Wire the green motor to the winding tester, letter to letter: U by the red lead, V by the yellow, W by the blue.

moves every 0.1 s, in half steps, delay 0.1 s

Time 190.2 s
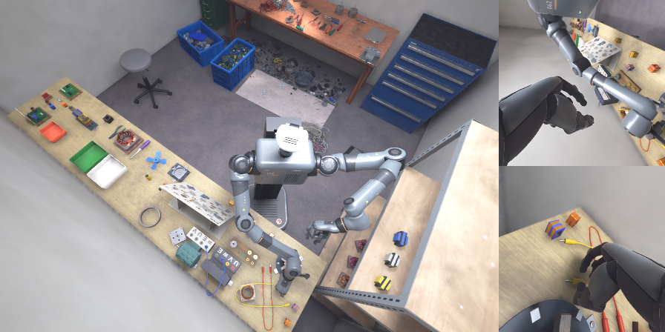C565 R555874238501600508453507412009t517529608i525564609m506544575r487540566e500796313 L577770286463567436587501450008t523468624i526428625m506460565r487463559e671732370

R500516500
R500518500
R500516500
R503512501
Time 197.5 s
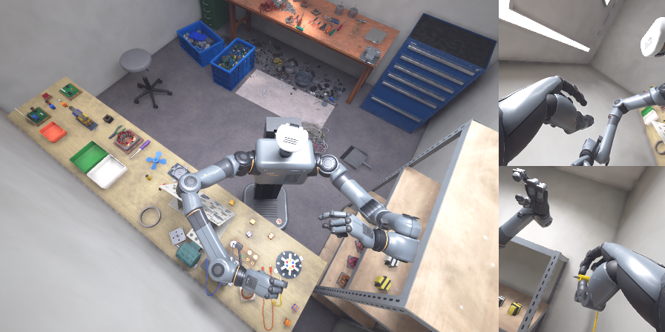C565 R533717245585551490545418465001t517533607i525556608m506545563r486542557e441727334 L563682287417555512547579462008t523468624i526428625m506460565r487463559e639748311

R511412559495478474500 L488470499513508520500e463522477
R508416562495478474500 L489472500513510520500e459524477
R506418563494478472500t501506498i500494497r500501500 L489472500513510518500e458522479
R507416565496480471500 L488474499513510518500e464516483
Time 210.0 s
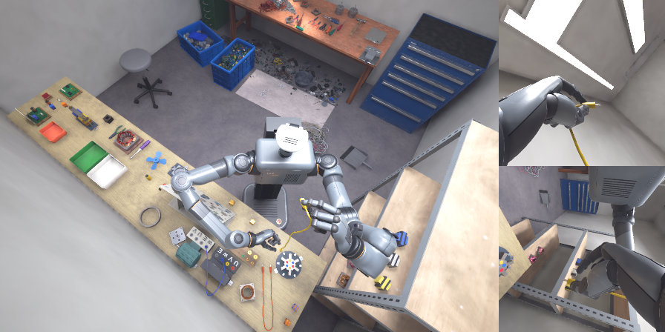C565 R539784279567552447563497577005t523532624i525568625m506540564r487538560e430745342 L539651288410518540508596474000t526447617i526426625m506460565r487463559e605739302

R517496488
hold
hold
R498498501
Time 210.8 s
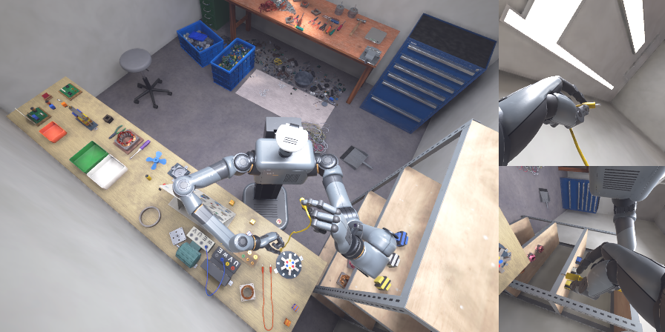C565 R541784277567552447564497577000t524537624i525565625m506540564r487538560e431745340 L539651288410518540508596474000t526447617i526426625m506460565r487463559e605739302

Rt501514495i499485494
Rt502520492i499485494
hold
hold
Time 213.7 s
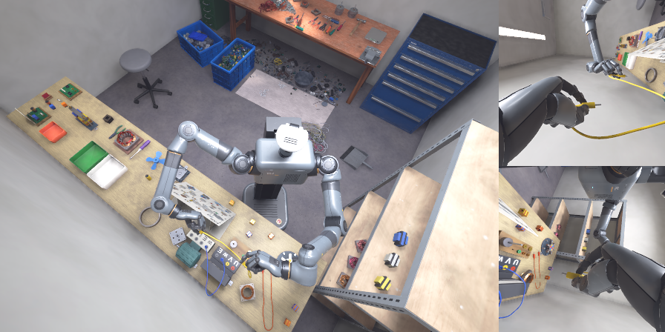C565 R442774296528559424595496532000t524540623i525563624m506540564r487538560e433729402 L498745255423553465560541431000t526447617i526425625m506460565r487463559e605774302

R402506496503518501500e489508485 L433580473489494494500
R402508496503518501500e487510482 L431578474489494496500
R403510493503518501500e487508475 L432578476489492496500e468498501
R406522491503516503500 L437582476489492496500e468496501
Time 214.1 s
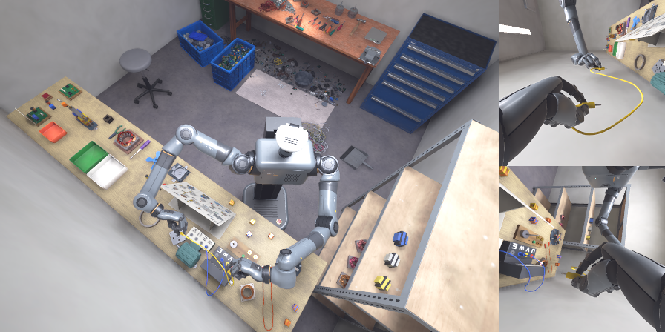C565 R419776294518561423598496520000t524540623i525563624m506540564r487538560e430730397 L483763249427553457565533431000t526447617i526425625m506460565r487463559e596776303

R413536491502514504500 L443584475489494496500e459504507
R432562491 L448590482492496497500
R457582491501500502500 L456596489492496497500
R483594490501492502500 L468602497
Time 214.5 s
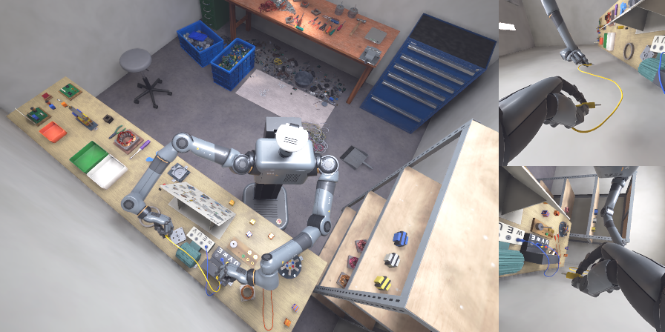C565 R404789292513562423599497515000t523540623i525563624m506540564r487538560e426734388 L471783244430552451568527432000t526446617i526425625m506460565r487463559e587779306

R500600491500488500500 L478604501
R511598495500486500500 L486604504500502500500
R515598500501484502500 L491606509e485526515
R521594513501478502500 L499604518500502500500e500526511
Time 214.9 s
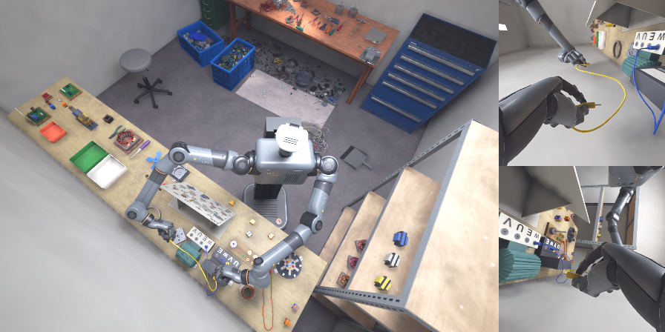C565 R405811291522562425597497525000t523540623i525563624m506540564r487538560e423740377 L467806245430552451567526431000t526446617i526425625m506460565r487463559e581787310

R527590527500472500500 L510602526500502500500e516532511
R533576540500468500500 L525592541500504500500e540542511
R536568547501466502500 L537584554500506500500e557554514
R533572544501466502500 L541582556500506500500
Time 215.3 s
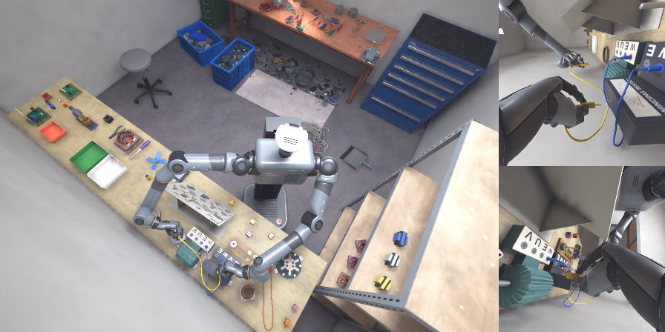C565 R412829299538562432588498547000t523540623i525563624m506540564r487538560e422746370 L471827253429552453566526429000t526446617i526425625m506460565r487463559e589796313

R527582536500470500500 L536586552500506500500
R515584524502476499500 L522584534
R506576513503482501500 L509580516500504500500
R502558505500488500500 L504562509
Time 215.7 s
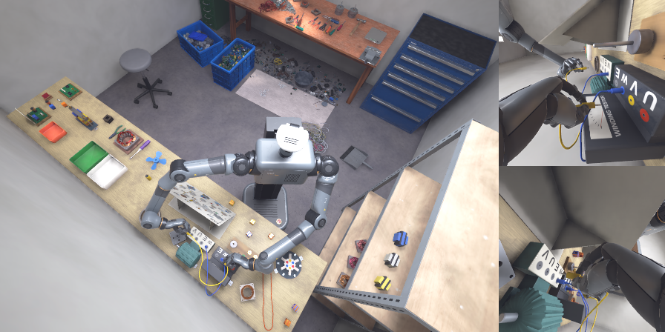C565 R417846305551562441577497563000t524540623i525563624m506540564r487538560e422757362 L477846261427551455563526427000t526446617i526425625m506460565r487463559e592806319

R502540504500492500500 L505542506502502499500
R504518505 L504520505
R503504503
L500500500
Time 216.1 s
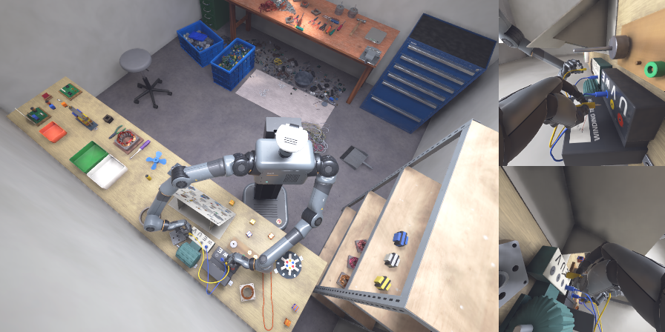C565 R417852306553562442575497566000t523540623i525563624m506540564r487538560e422762359 L478851262427552456563526427000t526446617i526426625m506460565r487463559e590808321

hold
hold
R500502500498500501500 L500502500
R500504500 L500504500
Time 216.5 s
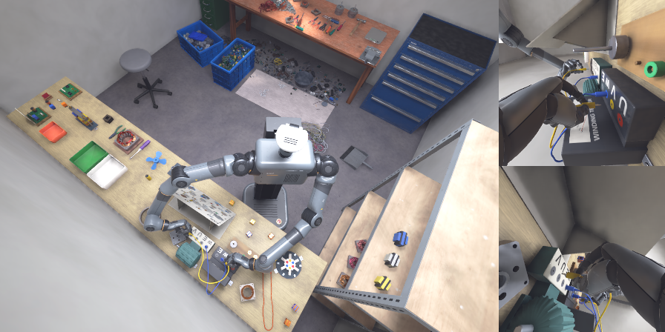C565 R417852306553562442575498566000t523540623i525563624m506540564r487538560e422762359 L477852262427552456563526427000t526446617i526426625m506460565r487463559e590807321

R499506503e501502493 L502508499
R499508503498500501500e501502493 L500510500
R501510502 L501510502
R501512502497500499500 L501510502
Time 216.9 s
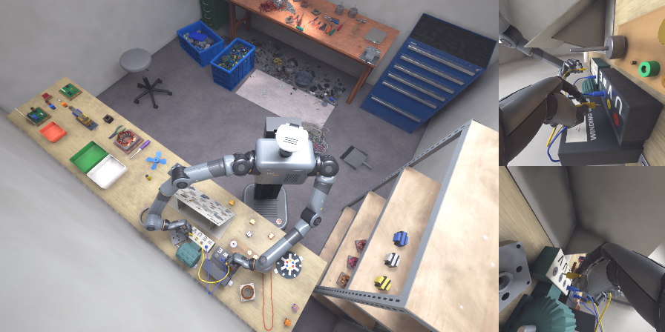C565 R417854307553562441575499566000t524540623i525563624m506540564r487538560e422762358 L478854262427552456563526427000t526446617i526425625m506460565r487463559e589807321

R499510503 L502510499
R499508503498500501500 L502510499
R501506502498500501500 L502508499
R501504502 L500506500
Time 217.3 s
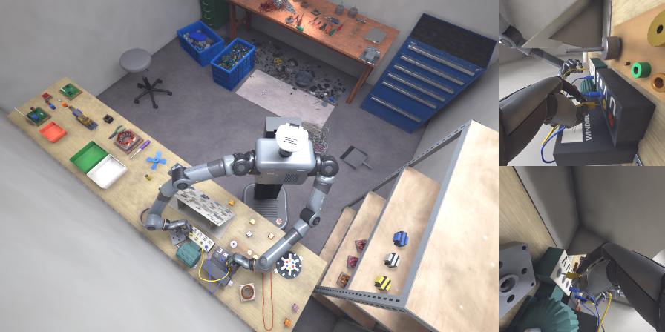C565 R417856307553560441575500566000t524540623i525563624m506540564r487538560e422764358 L478856262427552456563526427000t526446617i526425625m506460565r487463559e588807322

R500506500 L500506500e498496495
R500508500 L500508500e499492492
R500510500 L502510499e499494494
R502510499 L500510500e496494495
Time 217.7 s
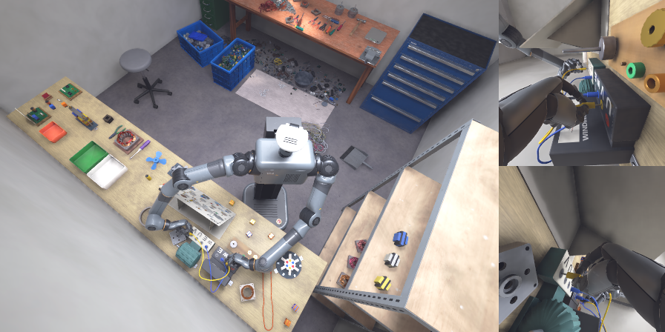C565 R417857307553560440575500566000t524540623i525563624m506540564r487538560e423766357 L478858262427552456563526427000t526446617i526425625m506460565r487463559e587806321

R503510501 L500510500e494494496
R500510500 L500510500e492494497
Le495496498
R499504498 L500504500
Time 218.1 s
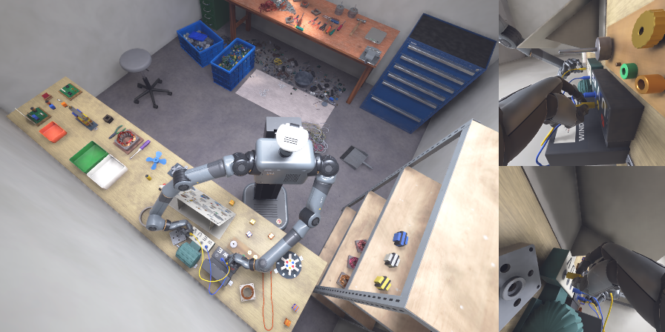C565 R417859307553560440575500566000t523540623i525563624m506540564r487538560e423767357 L478859262427552456563527427000t526446617i526425625m506460565r487463559e586805320

hold
R500500500 L500500500
hold
L499500498
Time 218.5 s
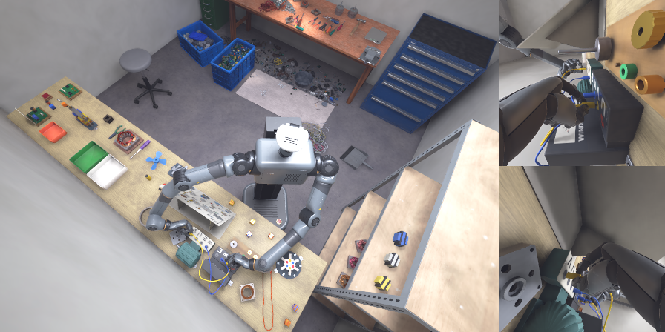C565 R417859307553560441575500566000t523540623i525563624m506540564r487538560e423767357 L478859262427552456563526427000t526446617i526425625m506460565r487463559e586805320

hold
hold
hold
R500508500 L502500499
R500514500
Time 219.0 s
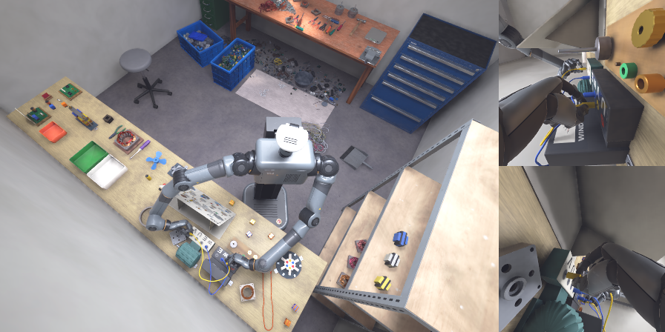C565 R417859307553560440575500566000t523540623i525563624m506540564r487538560e423768357 L478859262427552456563526427000t526446617i526425625m506460565r487463559e586805320

R502518499
R500522500
R500518500
hold
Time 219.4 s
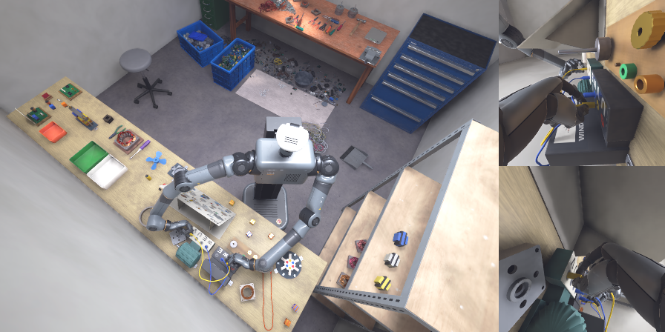C565 R417861307553560440575500566000t522540623i525563624m506540564r487538560e423770356 L478859262427552456563526427000t527446617i526425625m506460565r487463559e586805320

hold
R500516500 L497508499
R500518500 L497516499
L499522498502500499500e486492498
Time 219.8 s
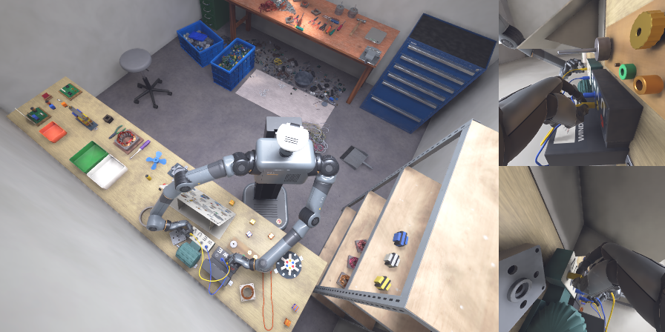C565 R417861307553560440575500566000t522540623i525562623m506540564r487538560e424770356 L478860262426551456562527427000t526445617i526425625m506460565r487463559e585805320

L498524496e485488496
R501506497 Le490494498
R502496499 L499520498
R501496497
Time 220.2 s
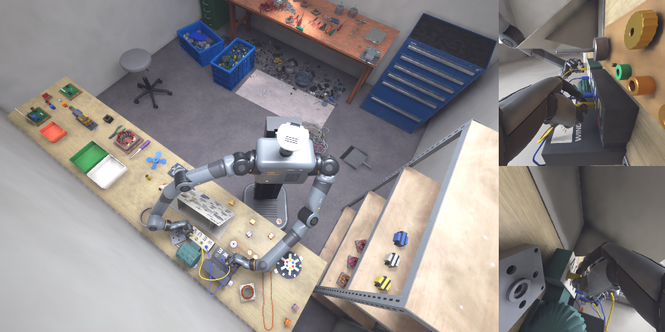C565 R417861307553561440575500566000t523539623i525562623m506540564r487538560e423769356 L478861262426551457562528427000t525444616i526424625m506460565r487463559e583804320

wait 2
R500500500 L498512501
hold
L499514503
L499518503
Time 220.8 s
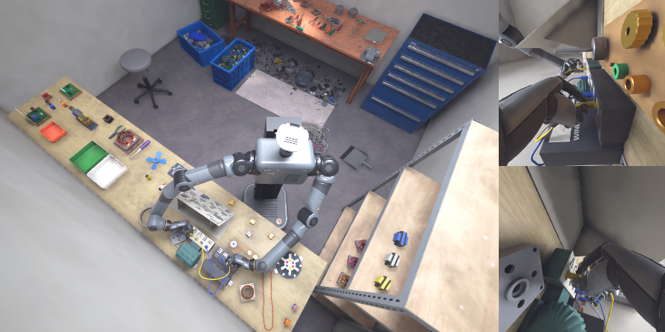C565 R417860307553560440575500566000t523539624i525562624m506540564r487538560e423768357 L478861262426551457562528427000t525444616i526424625m506460565r487463559e583804320

hold
R499500498 L498514501
L500506500
L503498501e516498493
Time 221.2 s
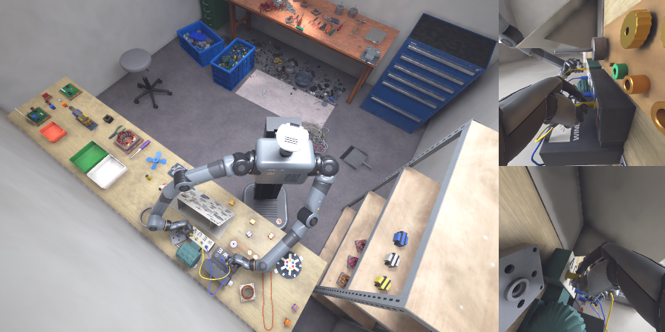C565 R417860307553560440575500566000t523539623i525562624m506540564r487538560e423769357 L478861262426552457562528427000t525444616i526424625m506460565r487463559e584804319

hold
L500500500
L501500502
hold
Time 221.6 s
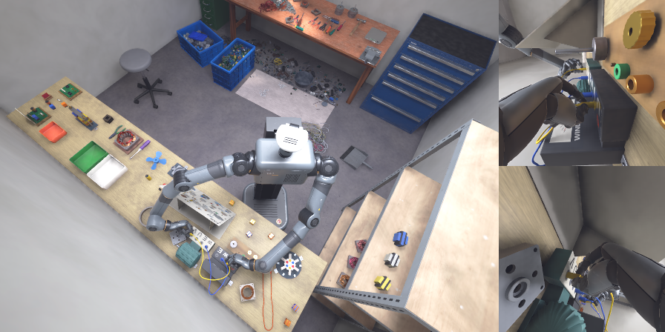C565 R417860307553560440575500566000t523539623i525563624m506540564r487538560e423768357 L478861262426552457562527427000t526444616i526424625m506460565r487463559e585803319

hold
Rt500498499i500501499
Rt501485500i501507499
Rt501483500i501507499
Rt501482500i501508499
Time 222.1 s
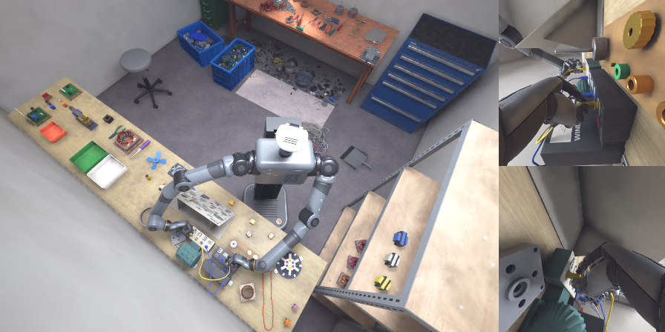C565 R417860307553560440575500566004t524533623i525566623m506540564r487538560e423768357 L478861262427552456563527427000t526444616i526424625m506460565r487463559e585803319

Rt499498501i500503501
Rt499507501i500499502
Rt499510501i499496502
Rt500507500i500497501
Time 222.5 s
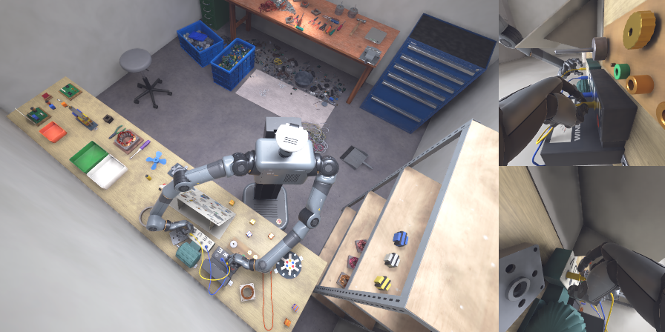C565 R417860307553560440575500566012t523527624i526571624m506540564r487538560e423768357 L478861262427552456563527427000t526444616i526424625m506460565r487463559e585803319

hold
hold
Lt497522507i501490500
Lt497531509i501486500
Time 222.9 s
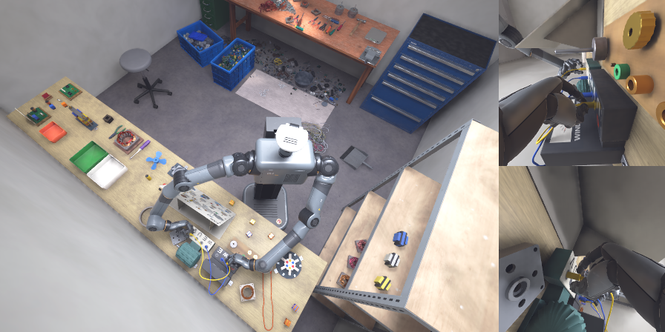C565 R417860307553560440575500566006t524532624i525568625m506540564r487538560e423768357 L478861262427552456563527427000t526446617i526424625m506460565r487463559e585803319

Lt496536510i501485500
Lt498523504i501492499
Lt500501500i500502499
Lt501491498i499506499
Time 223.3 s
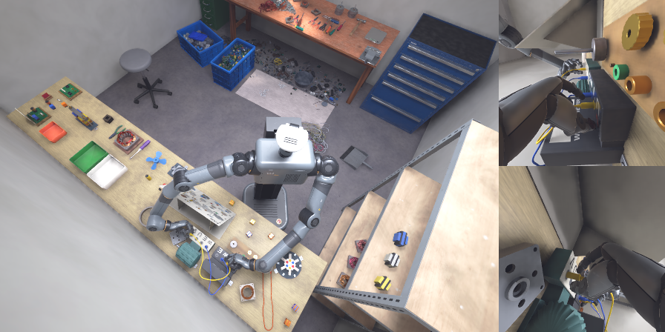C565 R417860307553560441575500566006t524532624i525568625m506540564r487538560e423768357 L478861262427552456563527427026t523478625i527411625m506460565r487463559e585803319

Lt501490499
hold
hold
hold
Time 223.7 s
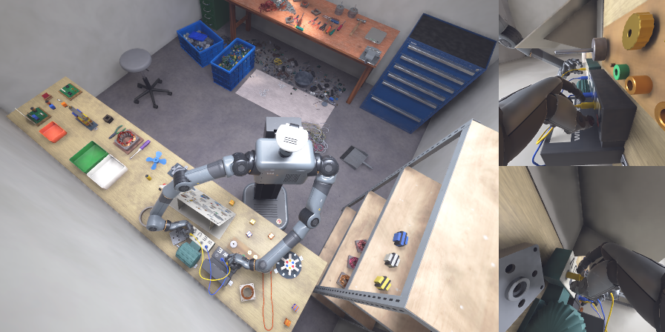C565 R417860307553560440575500566006t524532624i525568625m506540564r487538560e423768357 L478861262427552456563527427014t524468624i527416624m506460565r487463559e585803319

hold
R490486511 L511484506
R477468521 L524466514
R472444526500504500500 L533444516
R473424527500506500500 L534424511
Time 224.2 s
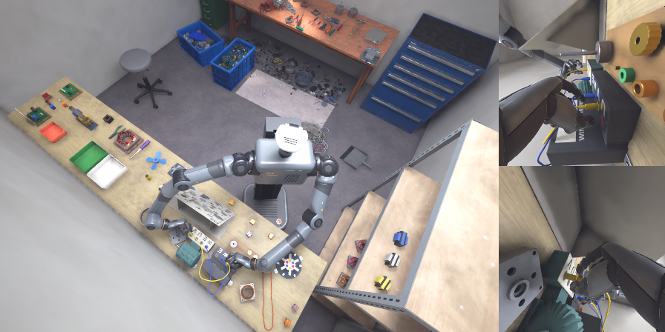C565 R413856310553560440575500566006t524532624i525568625m506540564r487538560e422764360 L481856264427552456563527427014t524468624i527416624m506460565r487463559e598804317

R478408523500512500500 L524408500e565460469
R483398516500516500500 L514398487e544446465
R484394514500518500500 L509392481e534442467
R486394513500516500500 L509392481e527442473
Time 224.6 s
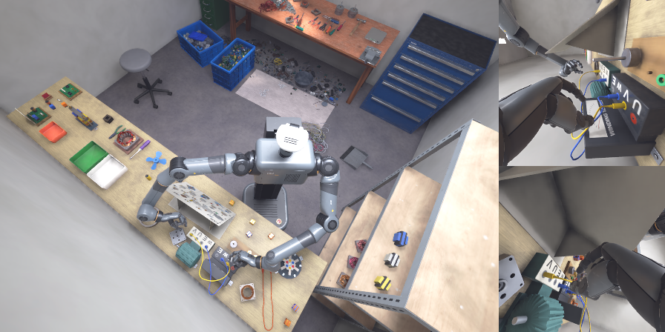C565 R408835314546561435582500558006t524532624i525568625m506540564r487538560e421747372 L486835263427552456563527427014t524468624i527416624m506460565r487463559e609793310

R486394513499516498500 L512394482e522444475
R486394513499518498500 L511394480e519444478
R488406512499516498500 L509404481e514448483
R490418511499512498500 L508416483e510456487
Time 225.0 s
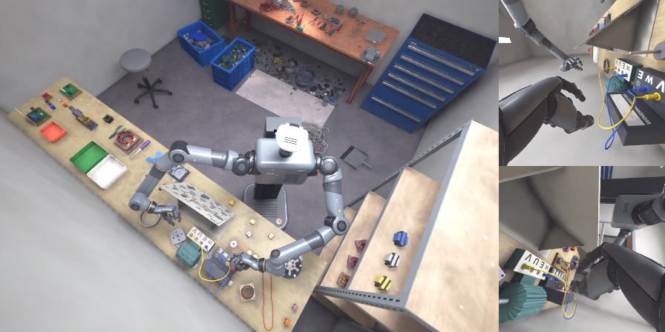C565 R405812316537561429589500546006t524532624i525568625m506540564r487538560e425735385 L488812259427552456563527427014t524468624i527416624m506460565r487463559e613781305

R493440508500510500500 L506440489e507466490
R495458504500508500500 L504458489
R498478501 L502478495
hold
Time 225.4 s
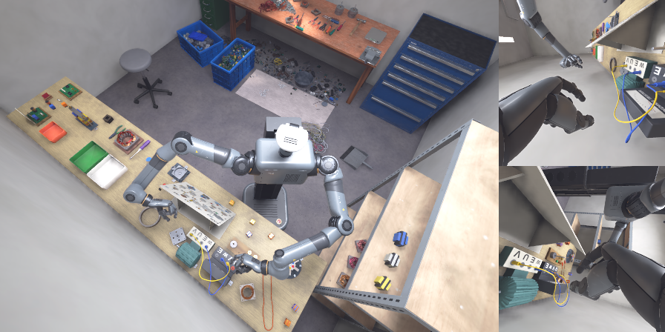C565 R403800318532561427592500540006t524532624i525568625m506540564r487538560e427732390 L489800256427552456562527427014t524468624i527416624m506460565r487463559e614776304

hold
hold
hold
Lt500501500i500499501
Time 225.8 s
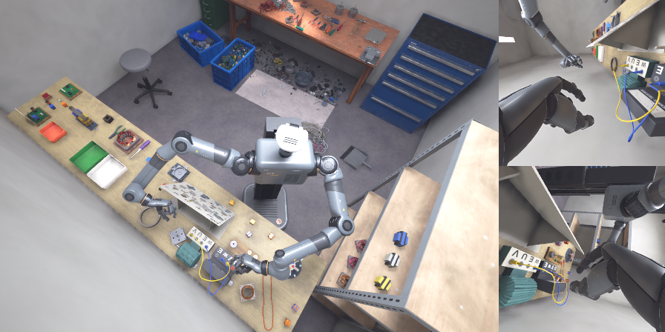C565 R403800318532560427592500540006t524532624i525568625m506540564r487538560e427732390 L489799256427552456562527427014t524468624i527416625m506460565r487463559e614776304

Lt498510501i500494501m500499501r500500501
Lt496526502i501486501m500498505r500499503
Lt494535499i501485500m500498507r500499504
Lt495535496i501486498m500499506r500498506
Li501492498m500498505
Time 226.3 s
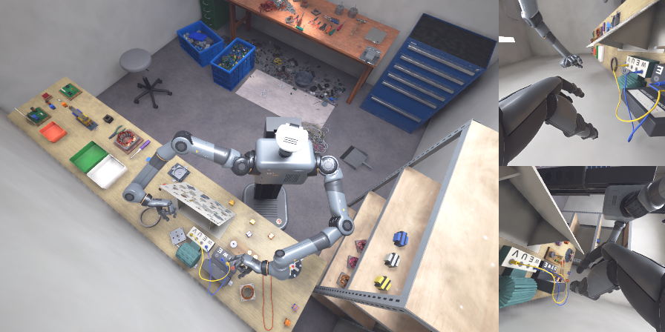C565 R403800318532560427592500540006t524532624i525568625m506540564r487538560e427732390 L489800256427552456562527427056t518501625i529399625m506458571r487462563e614776304

Lm500498504r500498503
hold
Lr500499501
R507498497 L509494500501498497500t500496501i500506501
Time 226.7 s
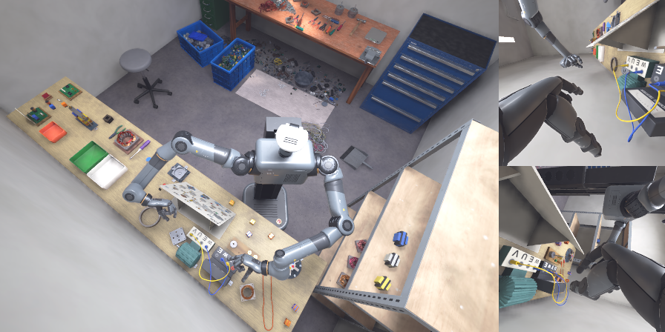C565 R403800318532560427592500540006t524532624i525568625m506540564r487538560e427732390 L489800256427552456562527427070t517512622i529395624m506456575r487460566e614776304

R519496489 L526486499503494492500t500490501i499512501
R533492481504496500500 L548476498507492486500t500490502
R546486475511492500500 L566470501509488481500t500489500i499511496
R558482472515490500500 L576470499511484475500t500489495i499512490e558410507
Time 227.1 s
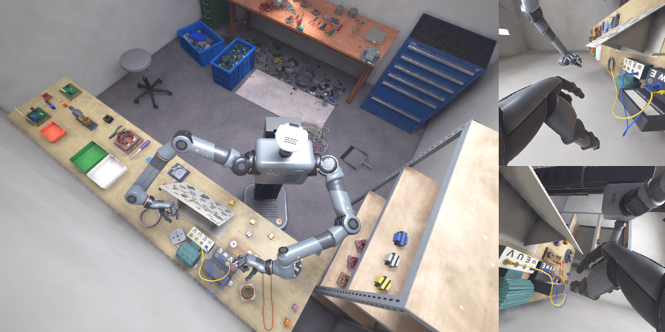C565 R410798314534563430590498543006t524532624i525568625m506540564r487538560e428731390 L499795256435561454569523432053t517502624i528408624m506456575r487459567e623766304

R563480470515488500500 L578472498512482473500t500489491i499514485
R565478469513488501500 L578478498509480472500t500488485i499511488
R566478471513490499500 L574490500510478474500t500489488i499510493
R567478472510492498500 L568500500511476475500t500490492i499510498e528432523
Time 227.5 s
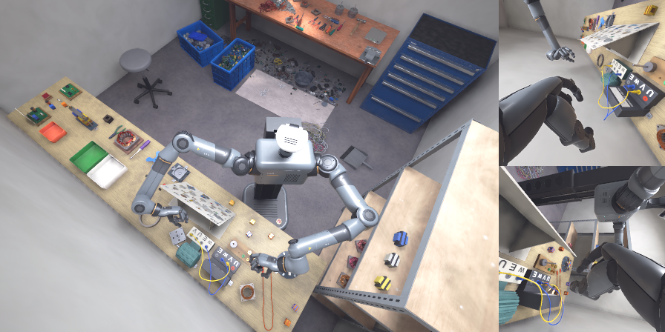C565 R424794308540570441587493549006t524532624i525568625m506540564r487538560e428730390 L517791256456575451583513445029t517486610i527425610m506456575r487459567e633748308

R568476472508494499500 L563510498508476474500t500490497i499511499e519434522
R567474472506494499500 L558522498507474477500t500489499i500505500
R567476472504496500500 L552534499508472479500t500495500i500501500
R567476474504496500500 L543544498509470481500t501497499i500504498m500500498r500500499
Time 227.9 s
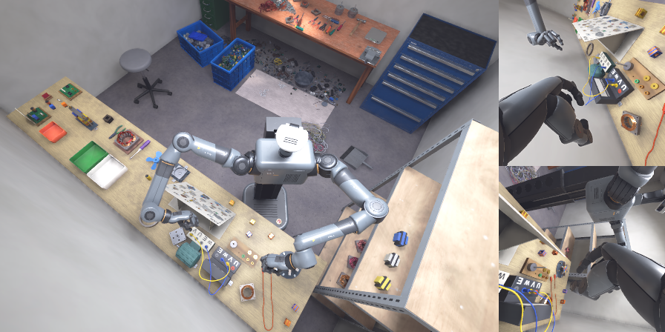C565 R440789302542573446584490553006t524532624i525568625m506540564r487538560e428730389 L530796256480584450593500463013t517475608i526433609m506456575r487459567e637736312

R567476474e497506497 L535556500508468483500t500504500i500502500m500499500r500501500
R567476474502498499500e495508498 L529570500507466486500t500499500m500500501
R566474477 L521578502506466489500t500498500i500502500m500500501
R566474477 L512586501506466493500t501488497i499510496m500500498r500499498
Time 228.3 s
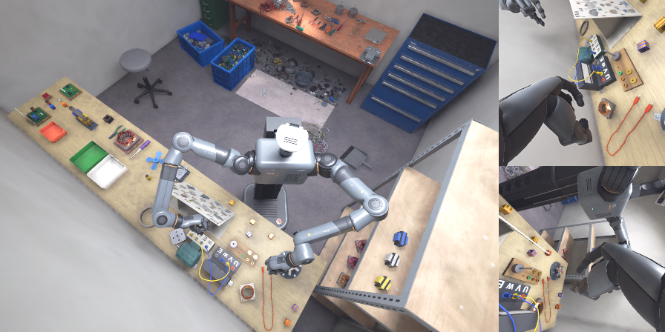C565 R454783297543574448584489554006t524532624i525568625m506540564r487538560e427731389 L538811255502588452599491487012t518474608i526436609m506456575r487460567e634732312

R570474475498500501500 L503594503505466498500t500498500i500499500m500500499r500499500
R570476475496500502500 L497596503506466504500
R570476475496502500500 L491598504505466506500m500500501r500500501
R569476478494504501500 L485596505506466508500i500498501
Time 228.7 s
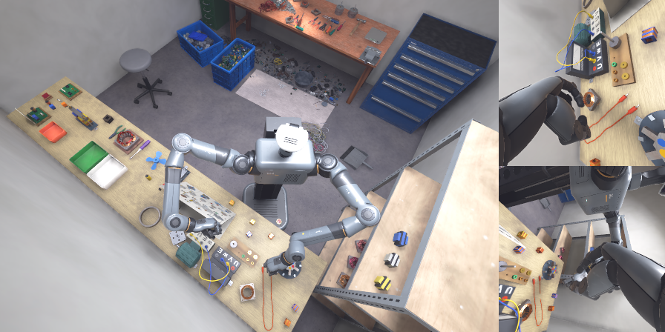C565 R470778291542574447584491553006t524532624i525568625m506540564r487538560e427731386 L538833256513590459599492513009t518472607i526436608m506456574r487459567e633752307

R567476479492504501500 L481592506508466512500
R567478479491504500500 L477588508509468516500
R569478478489506500500 L475584509510470517500
R565482480487508501500 L477574508508474518500
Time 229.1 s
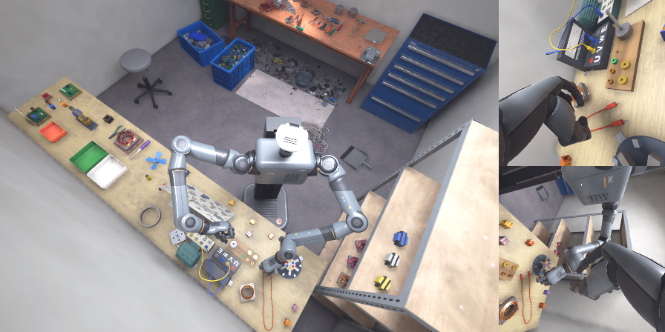C565 R485773286539571441586495551006t524532624i525568625m506540564r487538560e426732383 L533853258512594469593500536010t518472608i526435609m506456575r487459567e630775308

R558484483487508501500 L479562507508478518500
R549488487491506500500 L484548507507482516500e490558517
R534492489 L487530506505488511500
R518496492 L493520503503492507500
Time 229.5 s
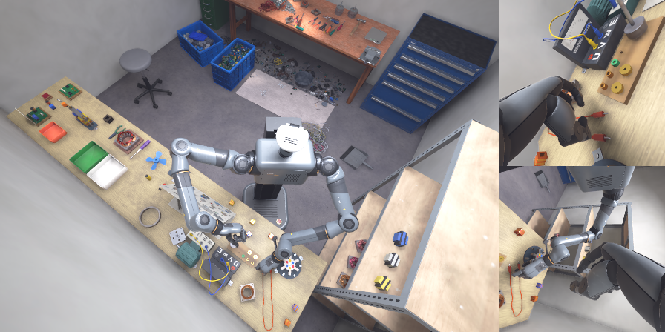C565 R496770282536567435588499547006t524532624i525568625m506540564r487538560e425733380 L529863260505597476587508549010t518472608i526435609m506456575r487459567e628788312

R507498497
hold
L500498500
hold
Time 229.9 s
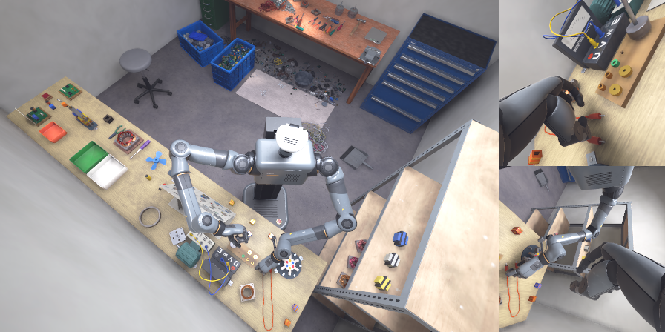C565 R497770282536567435588498547006t524532624i525568625m506540564r487538560e425733379 L528865260504597476586509550010t518472608i526435609m506456575r487459567e628790312

L499502498499500498500
L498510496500500496500
L496518495502502495500
L493526494501502493500
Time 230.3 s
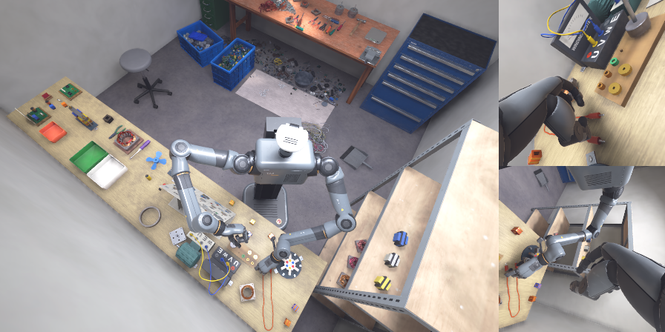C565 R497770282536567435588498547006t524532624i525568625m506540564r487538560e425733379 L528867259506597477586507550010t518472608i526435609m506456575r487459567e625790312

L492532493500502491500
L492536493500502491500
L495534494499502494500
L497532499
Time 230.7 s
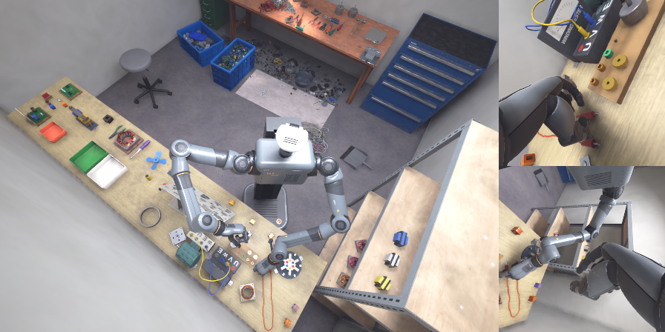C565 R497770282536567435588498547006t524532624i525568625m506540564r487538560e425733379 L527874258512597477587501549010t518472608i526435609m506456575r487459567e619792311

L500526500
L500518500
L500510500500500500500
hold
